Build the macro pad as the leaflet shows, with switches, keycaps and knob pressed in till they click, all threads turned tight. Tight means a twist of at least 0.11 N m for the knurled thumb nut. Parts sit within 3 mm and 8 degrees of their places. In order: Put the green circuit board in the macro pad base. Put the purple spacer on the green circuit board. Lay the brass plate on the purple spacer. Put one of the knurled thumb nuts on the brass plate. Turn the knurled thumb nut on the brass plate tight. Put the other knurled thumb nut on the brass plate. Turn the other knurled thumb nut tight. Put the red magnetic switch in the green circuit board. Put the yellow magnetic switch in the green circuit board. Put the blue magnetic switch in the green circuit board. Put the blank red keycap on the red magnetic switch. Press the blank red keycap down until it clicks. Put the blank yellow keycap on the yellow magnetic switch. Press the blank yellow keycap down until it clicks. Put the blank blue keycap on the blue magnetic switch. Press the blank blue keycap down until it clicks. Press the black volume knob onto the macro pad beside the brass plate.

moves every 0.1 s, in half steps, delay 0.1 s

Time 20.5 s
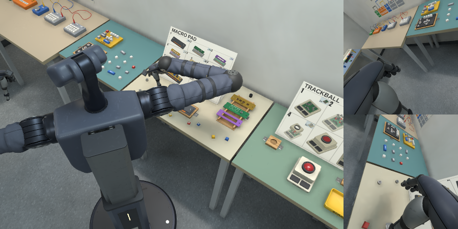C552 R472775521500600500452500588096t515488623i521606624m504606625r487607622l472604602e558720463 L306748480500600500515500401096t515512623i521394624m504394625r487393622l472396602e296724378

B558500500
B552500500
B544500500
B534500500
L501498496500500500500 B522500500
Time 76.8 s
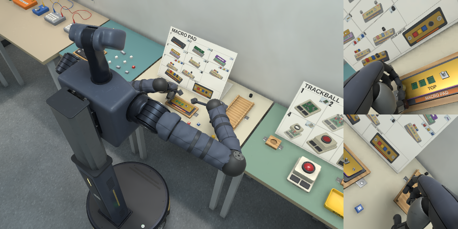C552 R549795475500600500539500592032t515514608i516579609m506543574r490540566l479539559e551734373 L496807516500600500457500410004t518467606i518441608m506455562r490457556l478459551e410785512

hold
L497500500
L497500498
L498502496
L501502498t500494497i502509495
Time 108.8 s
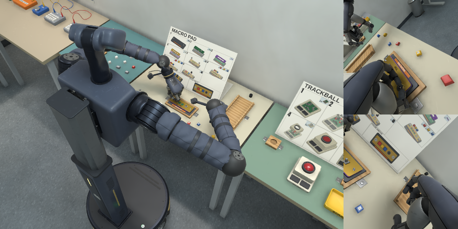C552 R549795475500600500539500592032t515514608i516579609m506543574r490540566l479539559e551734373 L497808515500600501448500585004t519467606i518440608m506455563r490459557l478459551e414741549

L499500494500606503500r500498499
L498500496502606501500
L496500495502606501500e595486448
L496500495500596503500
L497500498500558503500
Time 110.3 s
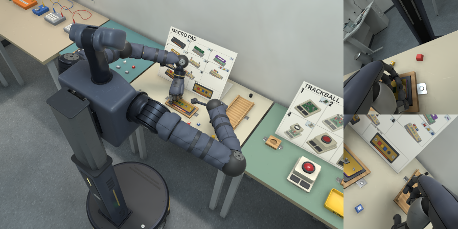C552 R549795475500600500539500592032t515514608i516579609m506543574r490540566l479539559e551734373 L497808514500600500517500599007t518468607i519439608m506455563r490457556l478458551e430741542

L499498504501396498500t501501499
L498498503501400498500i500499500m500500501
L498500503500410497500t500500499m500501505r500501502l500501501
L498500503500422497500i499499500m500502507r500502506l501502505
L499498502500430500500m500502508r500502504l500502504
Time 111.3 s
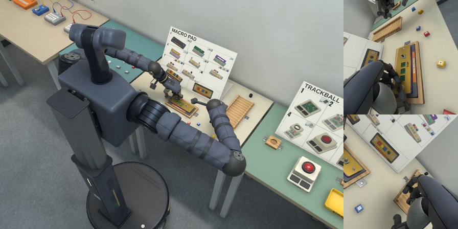C552 R549795475500600500539500592032t515514608i516579609m506543574r490540566l479539559e551734373 L497808515499600500401499515009t518470606i518436608m506457573r490460565l478461558e401745552

L499500502501398498500e524566461
L498500499503394500500
L498500499502394501500
L498500499502396501500e571552438
L498500499502426501500
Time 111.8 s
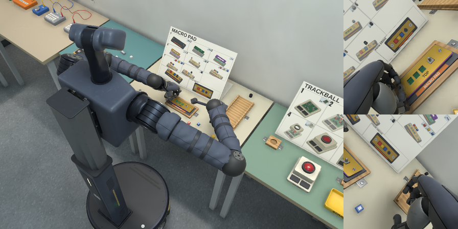C552 R549795475500600500539500592032t515514608i516579609m506543574r490540566l479539559e551734373 L496808516501600499437500422009t518470606i518436608m506457574r490460566l479461559e412765537

L498500499502468501500
hold
Lt499500500
Lt499498500i500502500
L500500500499508502500t499495500i500505500
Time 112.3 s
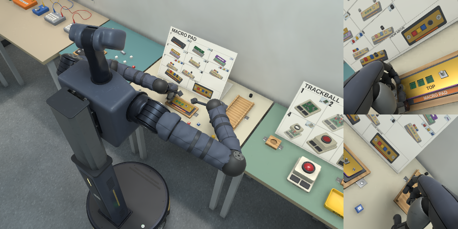C552 R549795475500600500539500592032t515514608i516579609m506543574r490540566l479539559e551734373 L496808516500600500457500410009t518470606i518436608m506457574r490460566l479461559e415767534

L500500500499520502500t500498500
L502500501500550500500t501500500i500501500e470474535
L503500502500584500500t501495497i501504497m500500499r500500499l500500499
L502500504500600500500t501488494i502510494m500500497r500500497l500500498e439444557
L502500501500604500500t502484492i503513492l501500497
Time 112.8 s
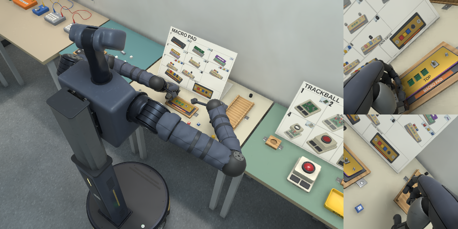C552 R549795475500600500539500592032t515514608i516579609m506543574r490540566l479539559e551734373 L496808516499600500427500432006t518469606i518439607m506457574r490460566l479461559e408761541

L502500501498602499500t501486493m500500497r500500497
L503500500497598500500t501485493i502514493m500500497r500500497l501499497e486422542
L502500497497588500500m500500497r500500497e511414535
L502500497498576499500t501486493i501513493m500500497r500500497l500500498
L501500498500568500500t501487493i503512493m500500497r500500497l500500498
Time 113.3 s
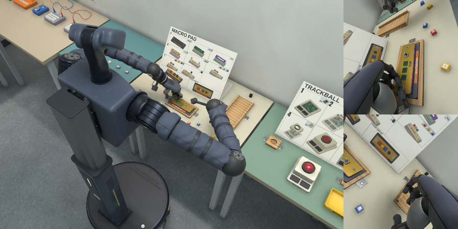C552 R549795475500600500539500592032t515514608i516579609m506543574r490540566l479539559e551734373 L497808516499600500401499517003t518467606i518440607m506457569r490460561l479460555e402742552

L503500500500566500500t500488494i502511494m500500497l500500498
L501500498500568500500t500489494m500500497r500499498l500499498
L501500498500570500500e525534483
L501500498500574500500t500490495i502510495m500499498r499499499l500499499e531550475
L501500498500588500500r499499499l500499499
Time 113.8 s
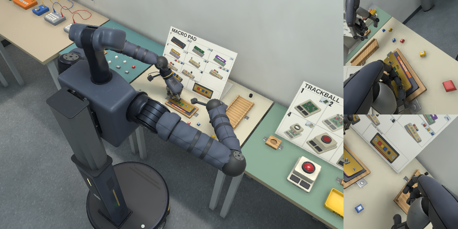C552 R549795475500600500539500592032t515514608i516579609m506543574r490540566l479539559e551734373 L497808515499600501431499573003t519467606i518440607m506457564r491459558l479460552e409738552

L501500496499602502500m500499499
L499502494499606502500m500499499r500499499l500499499
L498500496500606500500t500491495i502509495r500498499
L498500496500606500500e592482449
L498500496502592501500e582474453
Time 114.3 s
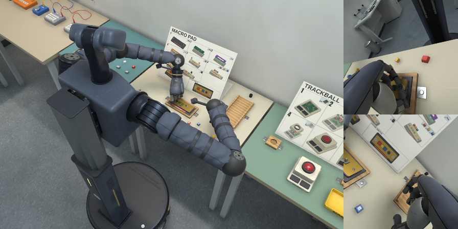C552 R549795475500600500539500592032t515514608i516579609m506543574r490540566l479539559e551734373 L497808515500600499526501596004t518467606i518440608m506455563r490457556l478458551e434742539

L497500498502552501500
L498500499503518500500
hold
hold
L499500502502488501500t500494497i501506497
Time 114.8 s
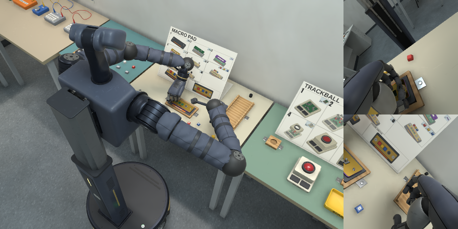C552 R549795475500600500539500592032t515514608i516579609m506543574r490540566l479539559e551734374 L497808514500600500557500582005t518467606i519440607m506455562r490457556l478458550e440739535

L499500502502470501500t500499499i500501499
L500500503501440498500t500501500i500499500e452504534
L500500503501410498500t501503501i500498500
L500500503500398500500t500503501i500498500e409510550
L500500503498396499500t500502500
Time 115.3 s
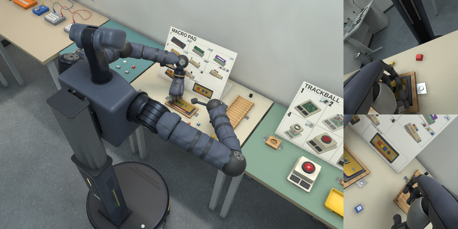C552 R549795475500600500539500592032t515514608i516579609m506543574r490540566l479539559e551734373 L497808515499600501507499600008t518469607i519438608m506455562r490457556l478458550e425741545

L500500503500396497500t500500499e410496541
L499498504501400498500i500499500m500501505r500502503l500502504
L499498504501412498500t499500500i499499500m500502507r500503504l500501503
L499500502500426497500m500501508r500501505l501502506
L499500502498434499500m500500506r500501503l501501503
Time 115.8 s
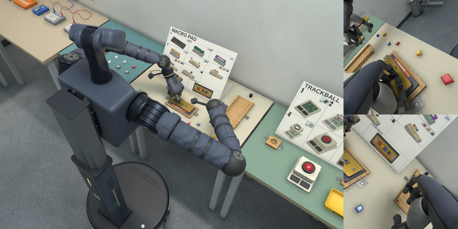C552 R549795475500600500539500592032t515514608i516579609m506543574r490540566l479539559e551734373 L497808516499600501431499572008t518470606i518437607m506456567r490459558l478460553e409739552

L497500500498434499500m500500505l500500502e475502504
L498500499500434500500m500500502r500500502l500500502
L497500500500434500500m500500502r500500502
L499500502500426500500r500500502
L499500502500412500500r500500502l500500502
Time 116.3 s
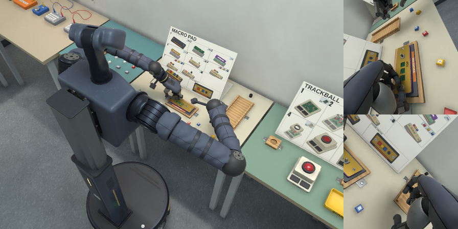C552 R549795475500600500539500592032t515514608i516579609m506543574r490540566l479539559e551734373 L497809516499600500402499518009t517470606i518436608m506457573r490459563l478461557e402741553

L499500502501402498500r500500502
L499500502503396500500r500500502l501500501e538568456
L497500500502394501500
L498498499502394501500e568554441
L498500499502414501500
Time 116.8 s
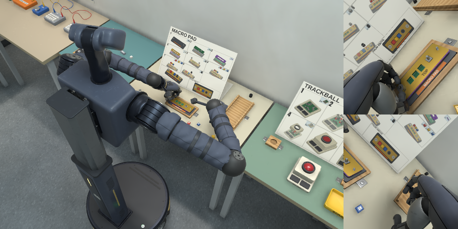C552 R549795475500600500539500592032t515514608i516579609m506543574r490540566l479539559e551734373 L496808516500600499425500433009t517470606i518436608m506457574r490460566l479461559e408760542

L498500499502456501500
L498502499502486501500
hold
L500500500
L500500500500506500500t500495500i500505500
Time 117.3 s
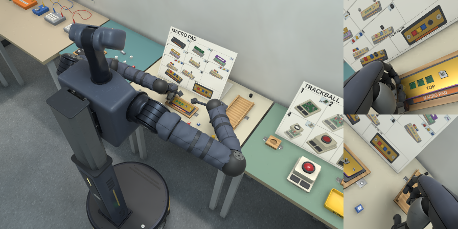C552 R549795475500600500539500592032t515514608i516579609m506543574r490540566l479539559e551734374 L496808516500600500458500409009t517470607i518436608m506457574r490460566l479461559e415765535

L500500500500518500500t500499500
L502500501499542502500e475476531
L503500502499578502500t501496498i501502498m500500499
L503500502500606500500t501489495i501507495m500500497r500500497l500500498e437444558
L502500501500616500500t502483491i503512492
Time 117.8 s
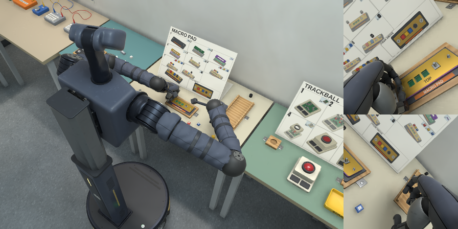C552 R549795475500600500539500592032t515514608i516579609m506543574r490540566l479539559e551734373 L496808516499600500430499429006t518469607i518440608m506457574r490460566l479461559e410760541

L502498501498608499500t501485492m500500497r500500497l501500497e460428548
L503500500498594499500t500485492i502513493m500500497r500500497
L502500497498584499500t500485493m500500497l501500498e509420532
L501500498500576500500t500486493i500512494m500500497r500500497l500500498
L502500501499568502500t501487493m500500497l500500498
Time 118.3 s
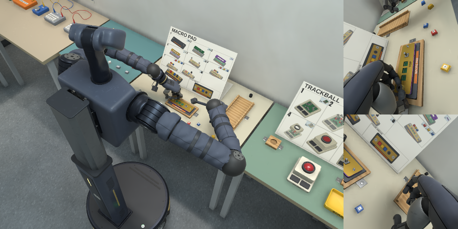C552 R549795475500600500539500592032t515514608i516579609m506543574r490540566l479539559e551734373 L497809515500600501401500516004t518467606i518440607m506457569r490460561l479461556e402741553

L502500501499564502500i502511494m500500497r500499497l500500498
L502500501500562500500t500488494m500500497l500499498
L503500500500570500500t499489494i502510495m500500497r500499498l500499498e519546481
L504500498500580500500m500499498r499499498e526576467
L502500497497588500500l500499499
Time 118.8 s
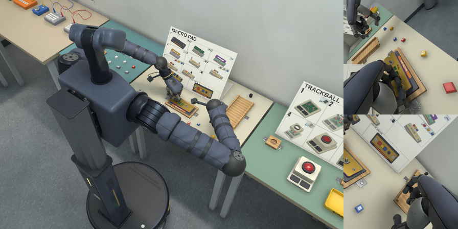C552 R549795475500600500539500592032t515514608i516579609m506543574r490540566l479539559e551734373 L497809515500600501435499576004t519467606i518440607m506456564r490459558l479460552e411742550

L501500496499600502500t499490495m500499499r500499499l500499499
L501500496499612502500
L499500494499616502500
L499500494500606500500r499499499
L498500496502564501500
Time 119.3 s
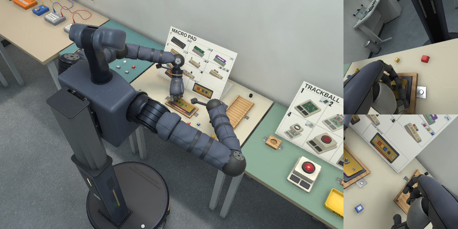C552 R549795475500600500539500592032t515514608i516579609m506543574r490540566l479539559e551734374 L497809515500600500518500598004t518467606i518440607m506455563r490458556l478459551e429743541

Li502509495
hold
hold
L500498497499516502500e516490492
L500498497499530502500
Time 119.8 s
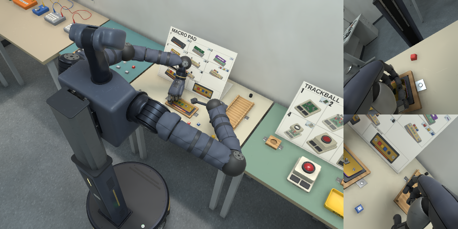C552 R549795475500600500539500592032t515514608i516579609m506543574r490540566l479539559e551734374 L497809515500600500544500590004t518467606i519440607m506455563r489457556l478458551e436742537

L500500497500522500500
hold
hold
L498500499500488500500t500493497i501507497
L498500499500472500500t500498499i500502499
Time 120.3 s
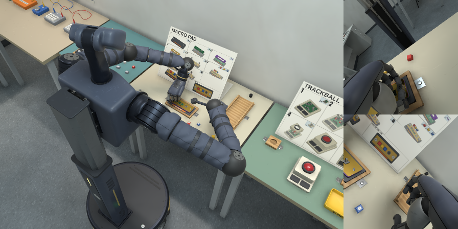C552 R549795475500600500539500592032t515514608i516579609m506543574r490540566l479539559e551734373 L497809514500600500557500582004t518467606i519440607m506455563r489457556l478458551e440741535

L500500500501440498500t500501500i500499500
L502500501503410500500t501502500i500498500e427512545
L500500503500396500500t500502501i500497500
L500500503498396499500t500502500
L500498503500396497500e410502538
